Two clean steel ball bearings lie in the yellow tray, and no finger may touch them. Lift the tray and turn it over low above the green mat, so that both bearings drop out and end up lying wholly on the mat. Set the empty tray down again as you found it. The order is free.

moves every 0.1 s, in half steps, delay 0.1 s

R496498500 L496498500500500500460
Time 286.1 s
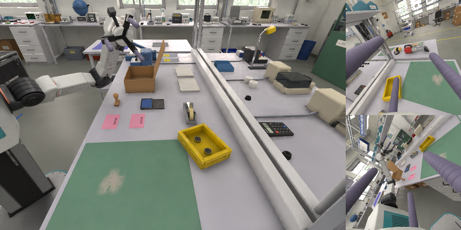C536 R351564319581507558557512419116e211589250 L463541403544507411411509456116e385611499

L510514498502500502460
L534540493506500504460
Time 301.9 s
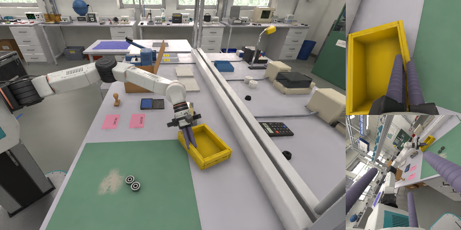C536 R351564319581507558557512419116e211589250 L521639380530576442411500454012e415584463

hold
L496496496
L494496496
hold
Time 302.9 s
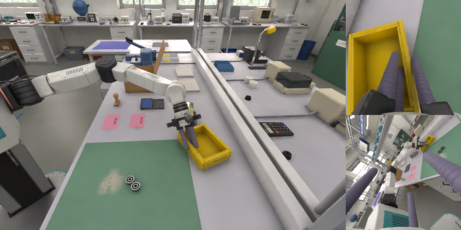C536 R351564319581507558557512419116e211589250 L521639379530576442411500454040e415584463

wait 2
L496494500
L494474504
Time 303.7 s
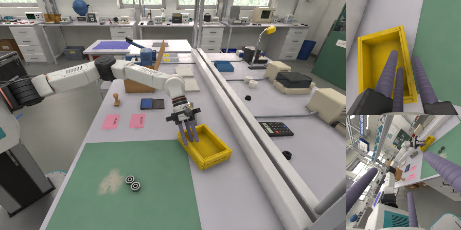C536 R351564319581507558557512419116e211589250 L520630382530576442411500454039e413582465

L471422551
L469430557
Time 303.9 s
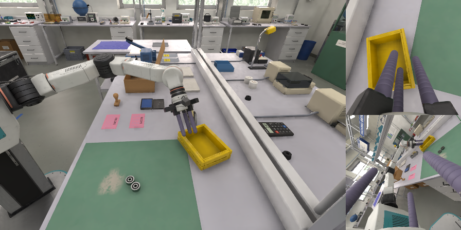C536 R351564319581507558557512419116e211589250 L517621386530575442411500454039e411581469

L469440557
L471450551500500502500
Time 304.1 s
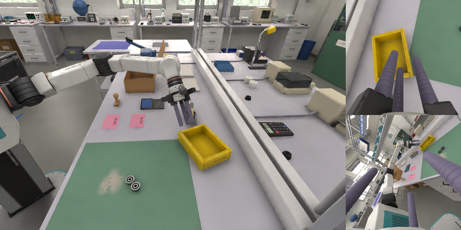C536 R351564319581507558557512419116e211589250 L514613393531575442411500454039e408581474

L475460543
L485478524
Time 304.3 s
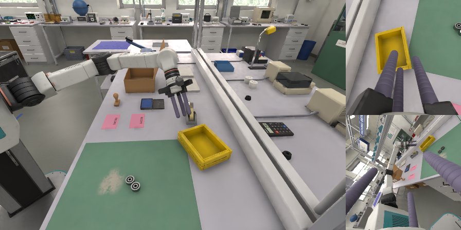C536 R351564319581507558557512419116e211589250 L511608398530575442411500454039e405582478

L492492508
hold
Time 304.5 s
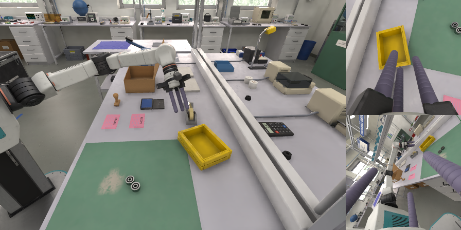C536 R351564319581507558557512419116e211589250 L509605402530575442411500454039e404582480

hold
hold
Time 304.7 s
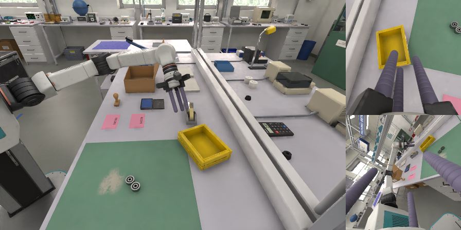C536 R352564319581507558557512419116e211589250 L509605402530576442411499454039e404582480

hold
hold
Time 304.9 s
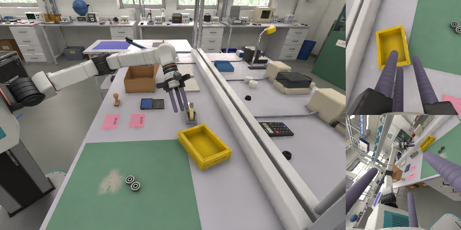C536 R351564319581507558557512419116e211589250 L509605402530576442411499454039e404582480

hold
hold
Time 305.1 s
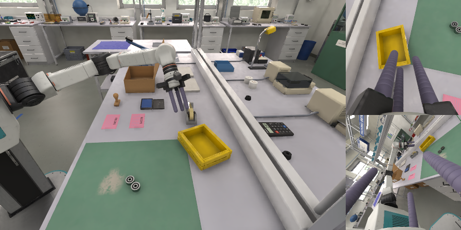C536 R351564319581507558557512419116e211589250 L509605402530576442411499454039e404582480

hold
hold
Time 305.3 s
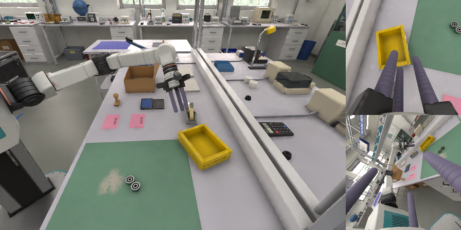C536 R351564319581507558557512419116e211589250 L509605402530576442411499454039e404582480

done
